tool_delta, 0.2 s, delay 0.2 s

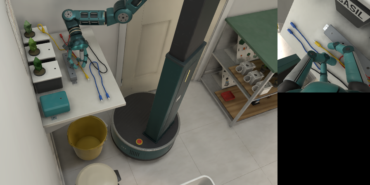R -181 1004 920, 12 88 -47, -51 46 73, 30, tips 0 26 116, 19 11 152, -19 11 152. Base. Camera 1060, 9 79 61, 99 -12 0

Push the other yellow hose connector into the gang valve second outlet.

R484487511513486511499t500500500i500501500m501499500 B500500500
